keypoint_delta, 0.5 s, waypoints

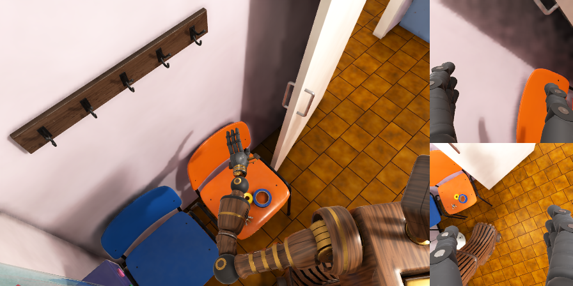R 894 1089 622, -27 91 33, 92 14 37, 126, tips 0 -75 145, 23 74 147, 0 74 147, -23 74 147. L 79 1357 694, 6 22 97, 51 84 -22, 126, tips 0 76 145, 23 -74 147, 0 -74 147, -23 -74 147. Camera 2423, -2 89 45, 100 3 0

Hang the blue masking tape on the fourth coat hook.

R500500500 L523581467477486518380570449
